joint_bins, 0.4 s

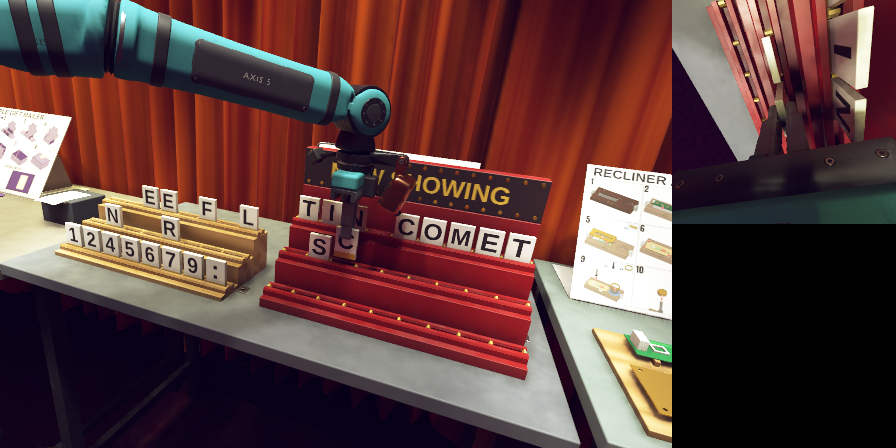R joints 56 4 95 0 80 46, 425 -528 155, 0 0 -100, 98 -20 0, 7. Camera -261 -570 400, 94 9 -32, 12 -99 9

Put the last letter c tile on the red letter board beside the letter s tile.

128 128 128 128 128 128 0
